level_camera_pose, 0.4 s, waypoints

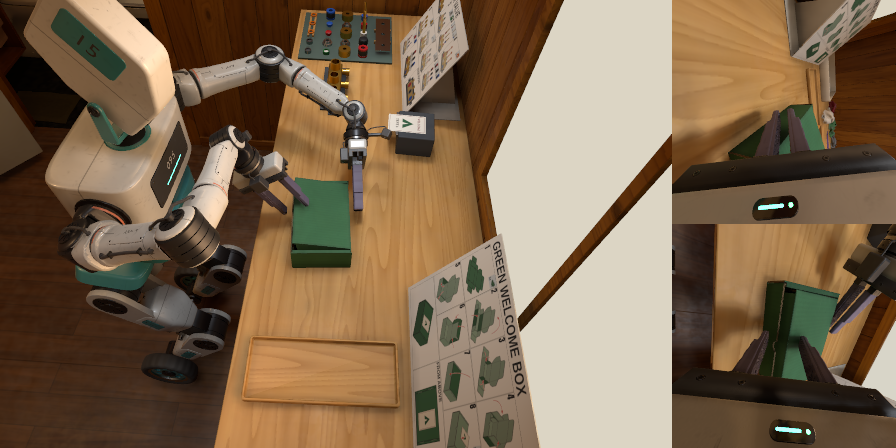R -86 937 732, 52 85 1, 85 -52 2, 57. L 84 966 753, 4 45 -89, -2 -89 -46, 14. Base. Camera 1029, 2 81 58, 100 -2 0
R478734433552585501585448502057 L521741438504545411498411454014 B500500500

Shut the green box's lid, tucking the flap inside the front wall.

R477741433551586501586449501057 L524727453508554416476419446017
